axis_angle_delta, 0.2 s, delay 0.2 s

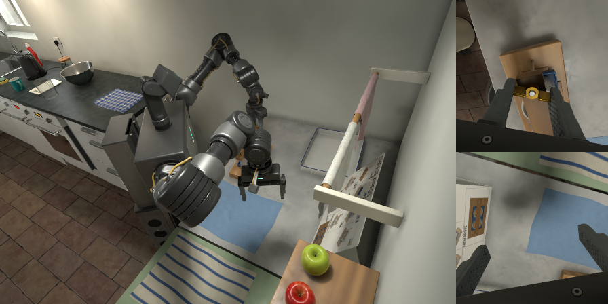R 360 -331 331, 0 0 -100, -98 18 0, 110. L 447 250 169, -1 0 -100, 48 -88 0, 41. Base. Camera 282 -887 1026, -1 75 -66, 98 -12 -14

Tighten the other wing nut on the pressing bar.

right position: 0.0 0.0 0.0
left position: 0.0 -0.1 0.1; rotation: 0.00 0.00 -1.00 34.2; gripper: 3.5
base: 0.0 0.0 0.0
